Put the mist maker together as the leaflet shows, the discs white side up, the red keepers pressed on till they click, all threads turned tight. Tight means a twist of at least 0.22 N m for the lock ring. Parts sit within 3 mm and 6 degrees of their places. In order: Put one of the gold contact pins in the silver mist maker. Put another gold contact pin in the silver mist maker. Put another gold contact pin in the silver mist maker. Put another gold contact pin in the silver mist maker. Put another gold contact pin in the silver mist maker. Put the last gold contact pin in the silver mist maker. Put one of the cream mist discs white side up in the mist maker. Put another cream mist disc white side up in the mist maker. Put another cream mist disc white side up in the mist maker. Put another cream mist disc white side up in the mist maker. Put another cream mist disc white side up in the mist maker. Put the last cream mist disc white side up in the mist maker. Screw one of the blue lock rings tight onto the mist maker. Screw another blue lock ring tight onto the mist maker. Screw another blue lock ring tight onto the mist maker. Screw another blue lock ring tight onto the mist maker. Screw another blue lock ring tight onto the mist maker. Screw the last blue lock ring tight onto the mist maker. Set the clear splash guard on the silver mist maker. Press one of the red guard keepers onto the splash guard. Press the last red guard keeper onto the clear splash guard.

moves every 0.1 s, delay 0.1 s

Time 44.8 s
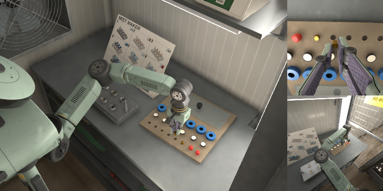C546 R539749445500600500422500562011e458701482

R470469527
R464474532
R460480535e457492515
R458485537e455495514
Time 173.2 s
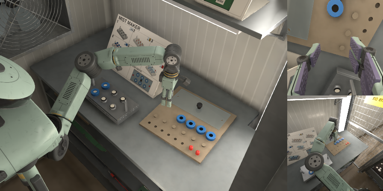C546 R535736476499600500466500406056e445693486

R536537489500491499500
R524539493500495499500
R511534498
R504525500
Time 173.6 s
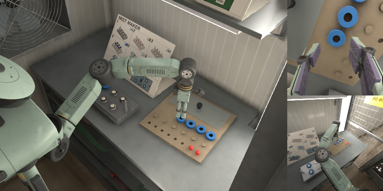C546 R549750471500600499478499402056e459700481

R500512501
hold
hold
R500500500
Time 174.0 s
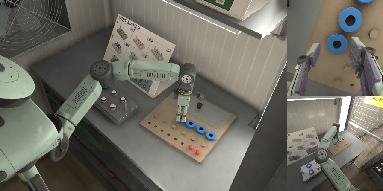C546 R549754471500600500478500402057e460703483

hold
R500502499
R499504498
R499507498501500500500
R499508498
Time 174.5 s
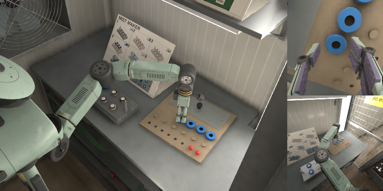C546 R549755471500600500478500402056e459703483

R500509499
R500509500
R500508500
R500506500
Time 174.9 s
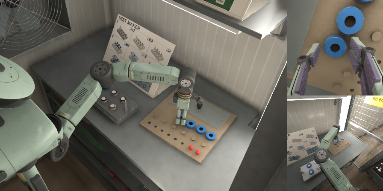C546 R549759470500600500478500402056e459704483

R500503500
hold
R500500500500500500482
hold
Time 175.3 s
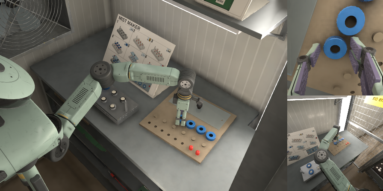C546 R549760470500600500478501402056e459705484

hold
hold
hold
hold
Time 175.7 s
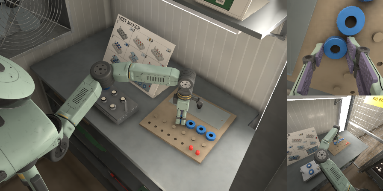C546 R549760470500600501478501402043e459705484

R500500500500500500494
hold
hold
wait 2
R500492500
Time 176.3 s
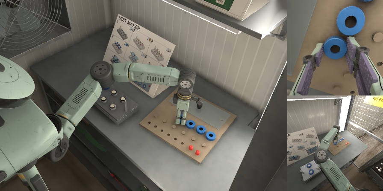C546 R549760470500600501478501402042e459705484

R499483500
R495471502500499500500
R489465505500496500500
R479464510500485500500
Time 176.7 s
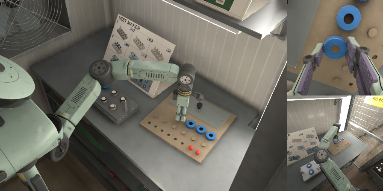C546 R547752471500600501479501402042e459702483

R470468514500473500500
R462477518499461501500e465489513
R457482520499452501500e460492515
R456489521499449501500e458496515
